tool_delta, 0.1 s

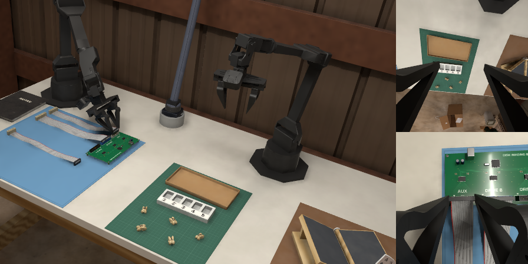R -214 849 1425, 45 87 -21, -43 0 -90, 37. L 184 592 1180, 3 100 -3, 94 -4 -35, 66. Camera 1692, 6 50 86, 99 -12 0

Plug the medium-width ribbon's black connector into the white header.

R499500502500500500495 L500500500
